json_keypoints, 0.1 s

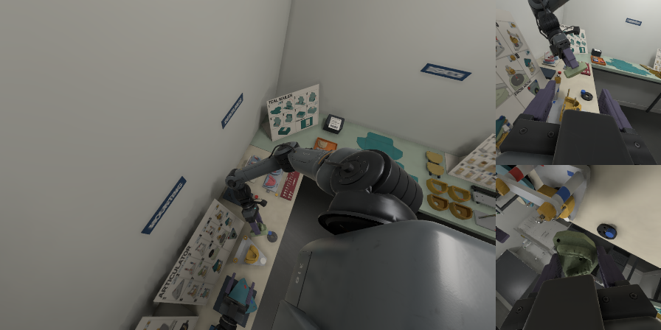R 191 -192 130, -66 46 -60, 7 -75 -65, 61. L 164 37 177, 6 -100 -5, -100 -6 3, 76. Base. Camera 188 -58 1018, 21 -43 -88, -90 -43 0
{"right": {"points": [270.5, -247.2, 201.3, 188.6, -161.8, 156.2, 194.1, -222.6, 103.3]}, "left": {"points": [157.5, 156.8, 182.4, 116.4, 34.3, 178.1, 212.1, 39.8, 175.2]}, "base": [0.0, 0.0, 0.000]}

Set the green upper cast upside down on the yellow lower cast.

{"right": {"points": [263.7, -233.7, 192.7, 193.6, -134.4, 162.7, 176.9, -185.4, 116.5]}, "left": {"points": [163.3, 153.8, 178.2, 116.4, 33.4, 177.9, 212.2, 34.2, 177.1]}, "base": [-0.1, -0.2, 0.000]}
